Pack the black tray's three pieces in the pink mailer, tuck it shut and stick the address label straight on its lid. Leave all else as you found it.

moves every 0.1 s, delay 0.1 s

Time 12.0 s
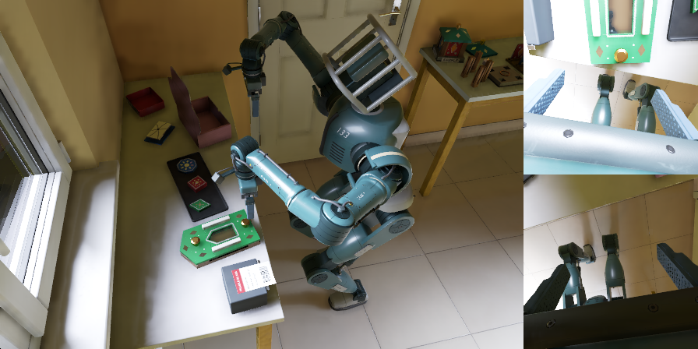C547 R496709534501600501483500599110e525666602 L492728439499600500483500598110e545684387

hold
R500498500 L500498500
R500494500e500494500 L500494500e500494500
R500488500e500487500 L500488500e500487500
R500482500e500482500 L500482500e500482500
R500477500e500479500 L500478500e500479500
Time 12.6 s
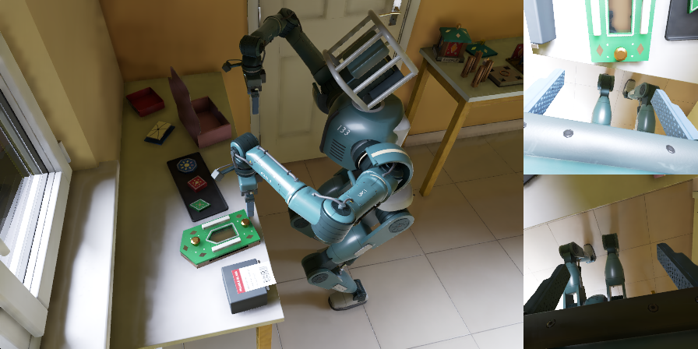C547 R495705534501600501483500599110e525663602 L492724439499600500483500598110e545681387

R500473500e500477499 L500473500e500477501
R500476500e500478499 L500476500e500478501
R500480500e500480500 L500479500e500479500
R500481500e500480500 L500481500e500480500
R500480500e500480500 L500480500e500480500
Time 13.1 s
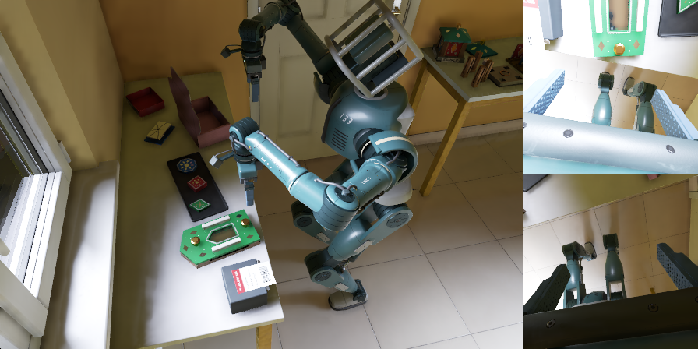C547 R495692534501600501483500599110e525651602 L492711439499600500483500598110e546669387

R500481500e500480500 L500481500e500481500
R500480500e500480500 L500480500e500480500
R500480500e500480500 L500480500e500480500
R500481500e500481500 L500481500e500481500
R500482500e500481500 L500482500e500481500
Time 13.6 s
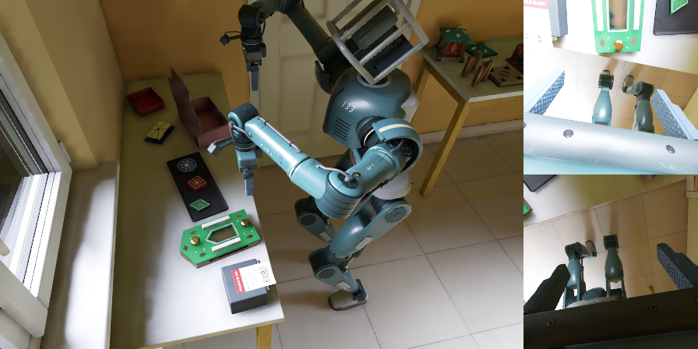C547 R496681534501600501483500599110e525640602 L492700439499600500483500598110e546658387

R500482500e500481500 L500482500e500481500
R500481500e500481500 L500481500e500481500
R500481500e500481500 L500481500e500481500
R500482500e500481500 L500482500e500482500
R500482500e500481501 L500482500e500482500
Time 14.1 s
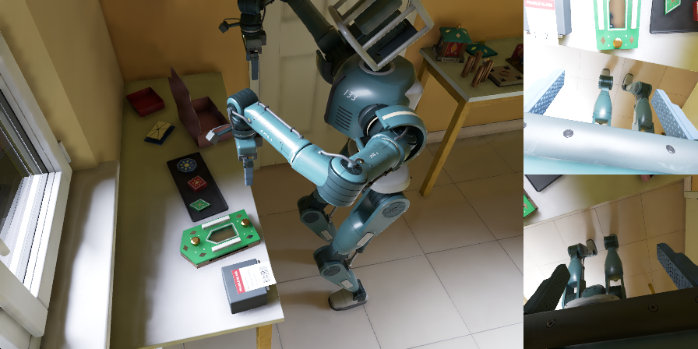C547 R496671534501600501483500599110e525630602 L492690439499600500483500598110e546647387

R500485500e499482501 L500485500e500482499
R500490500e499487501 L500491500e500486499
Re500494501 L500497500
hold
hold
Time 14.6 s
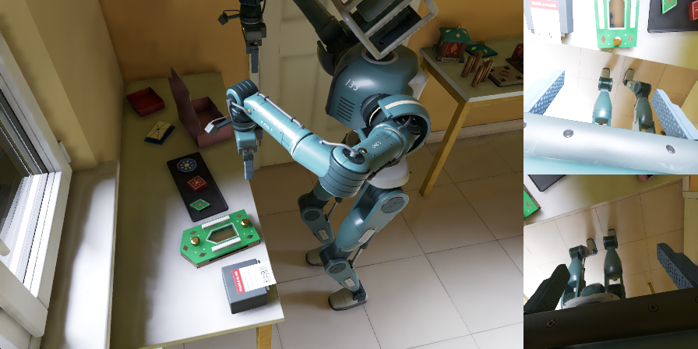C547 R496665534501600501483500599110e525622602 L492685439499600500483500598110e545640387

R500499500
hold
hold
R501500498499500499500
R502501493496502498500
R504503486493503497500
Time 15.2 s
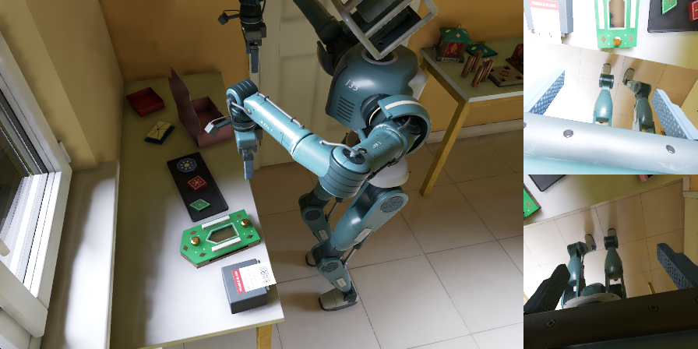C547 R496665534502600500483500599110e525622602 L492684439499600500483500598110e546640387

R507504479489505494500
R509503472485507491500
R511501466482510489500
R513498461480512486500
R513493458478514482500
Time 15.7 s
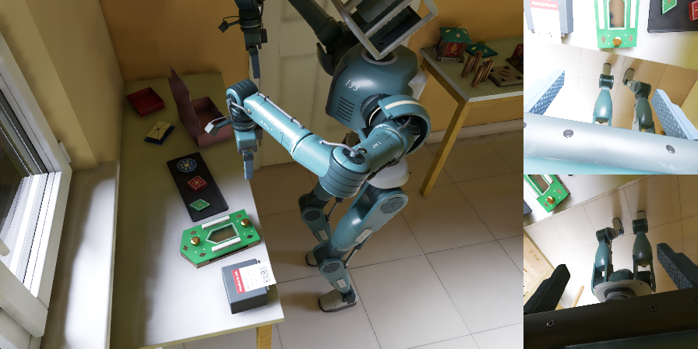C547 R500667521513596477496524597110e522626602 L492684439499600500483500598110e546640387

R512485455476518478500
R509478454475521474500
R505471455474522470500
R497464459474524465500
R487459464475526461500
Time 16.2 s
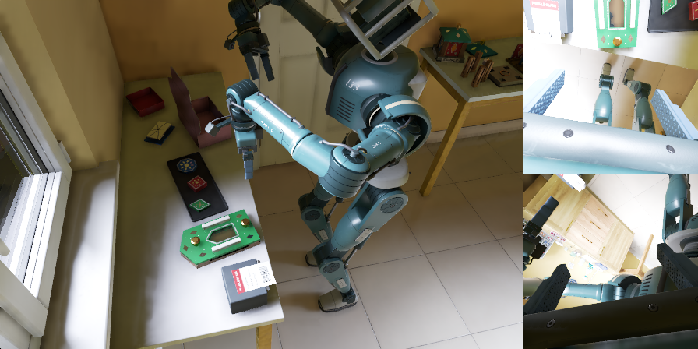C547 R506658497533565431546553572110e517635603 L493684439499600500483500598110e546640387

R476457472476528457500
R464458481477528454500
R453463490478528453500
R443471499479528452500
R436480509479527453500
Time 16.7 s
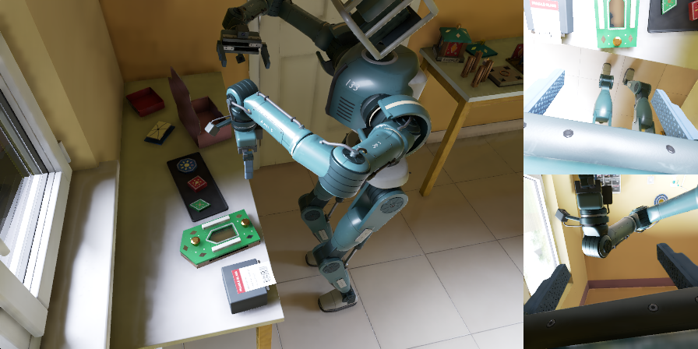C547 R490636483515506401598509516110e514645605 L492684439499600500483500598110e546640387

R434491519480527455500
R434502526482527458500
R440510531484525462500
R444517536486525465500
R451523539487524468500
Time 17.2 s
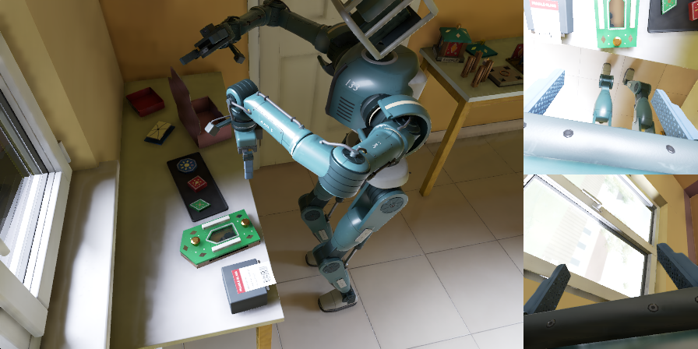C547 R456633493458483411570432480110e514657607 L492684439499600500483500598110e546640387

R458526540488523471500
R465529540489522473500
R473529537491520476500
R479529534492518480500
R485528531493516482500
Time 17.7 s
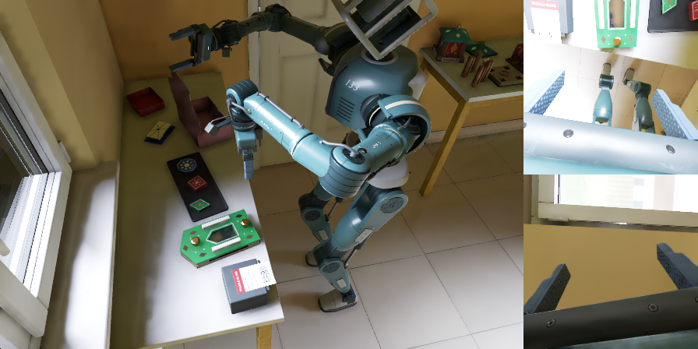C547 R436646512423498437519404479110e517663610 L492684439499600500483500598110e546640387

R490524527494513485500e503508502
R493521522496511488500
R495517517497509490500
R498511512498506493500
R499506507499504496500
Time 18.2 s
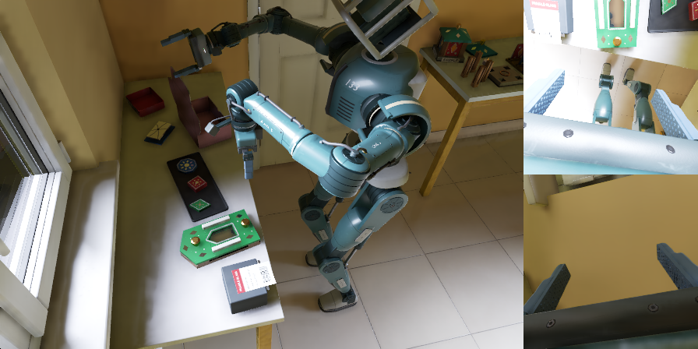C547 R429661528411519459484402490110e518666612 L492684439499600500483500598110e546640387

hold
R500500500500500500500
hold
hold
Re498507497
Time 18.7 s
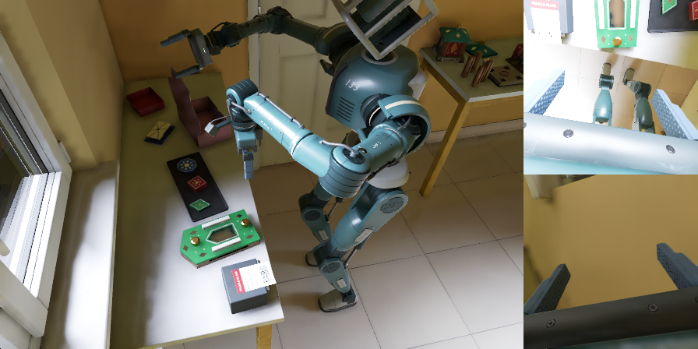C547 R429662530410522462480402491110e518666612 L492684439499600500483500598110e546640387

R500500499e498517497
Re497522495
Re497527493
Re496527490
Re497527489
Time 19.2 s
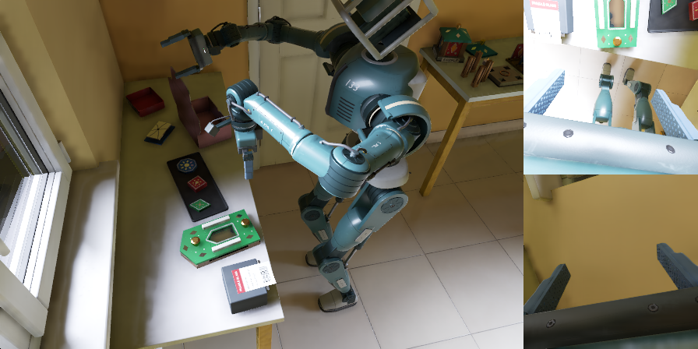C547 R429662529410522462480402491110e517675610 L492684439499600500483500598110e546640387

Re497528487
Re497530484
Re497531481
R500500501e497530478
Re497530475
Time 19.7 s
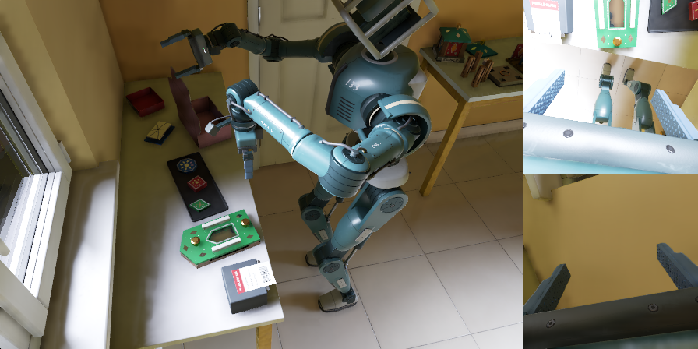C547 R429662529410522461480402491110e515690602 L492684439499600500483500598110e546640387

Re497529471
R499500500e497528468
Re498526464
Re499524462
R500500500e499521459
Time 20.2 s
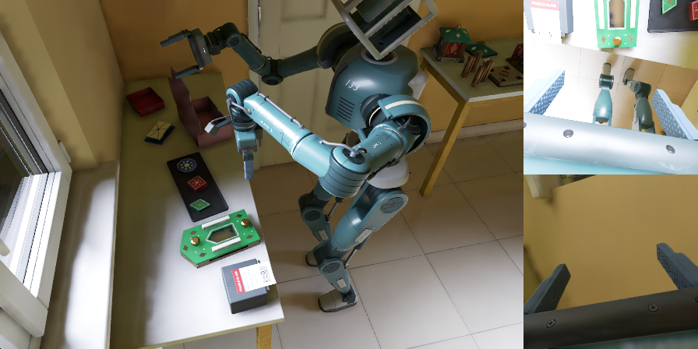C547 R429662530410522461480402491110e514706586 L492684439499600500483500598110e546640387

R500501500e499518457
Re500511469
hold
hold
hold
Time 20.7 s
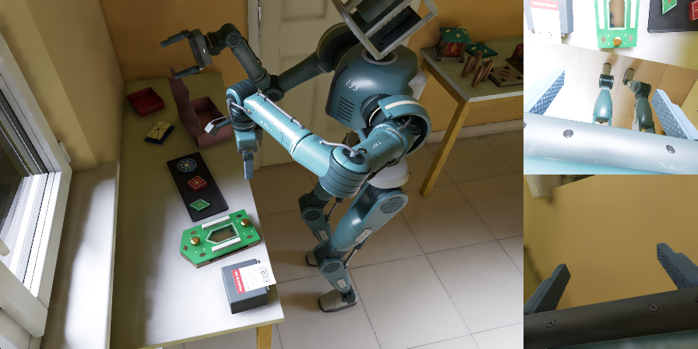C547 R429662530410522461480402491110e514713569 L492684439499600500483500598110e546640387

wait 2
B500499500
B500496500
B501492501
B501489501
B501487501
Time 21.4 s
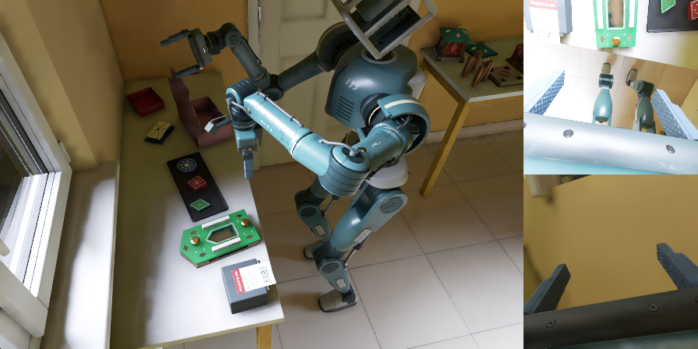C547 R428662531410522461480402491110e514713571 L492684440499600500483500598110e545640388

B501484502
B501481503
B502478502
B502475502
B502473503
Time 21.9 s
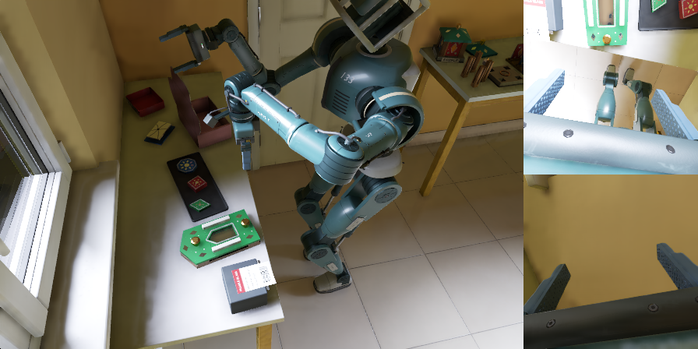C547 R426662539411522461480402491110e511713579 L490684449499600500482500598110e544640397

B502470503
B502469503
B503467504
B503466504
B503464504
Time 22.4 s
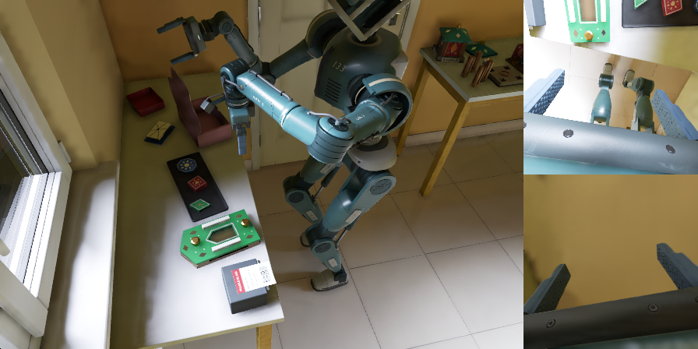C547 R421662553411522460480402491110e506713594 L487684464499600500481500598110e541640412

B502463504
B503462504
B503461504
B503461504
B503461504
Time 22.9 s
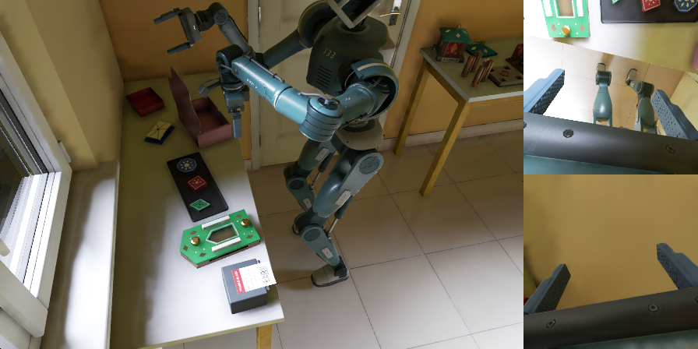C547 R415662570412522458481402491110e499713613 L482684482499600500479500598110e537640431

B503461504
B503462504
B503462504
B503463504
B502464504
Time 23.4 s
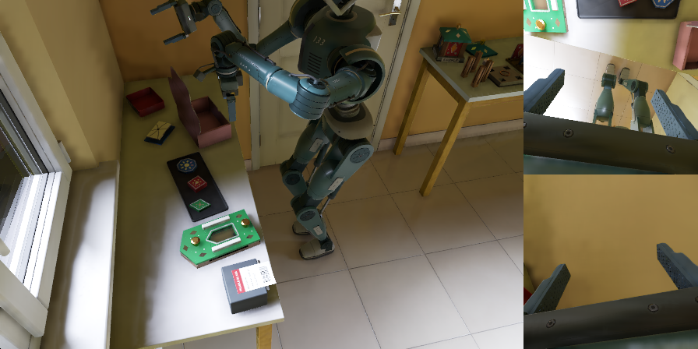C547 R409662588412522457481402490110e492713632 L477684501499600500478500597110e533640451

B502465503
B503467503
B503469503
B502471503
B502473503
